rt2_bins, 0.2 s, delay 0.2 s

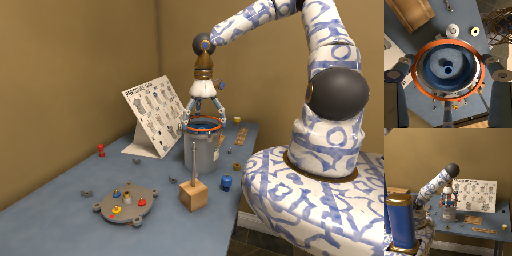R 401 -162 181, 0 2 -100, -48 88 1, 137, tips 0 -77 147, 66 38 147, -66 38 147. Base. Camera 201 533 453, 30 -88 -38, -95 -32 0

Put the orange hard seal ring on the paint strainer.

0 128 128 125 128 128 128 35 128 127 128 127 128 128 129 128 128 128 128 128
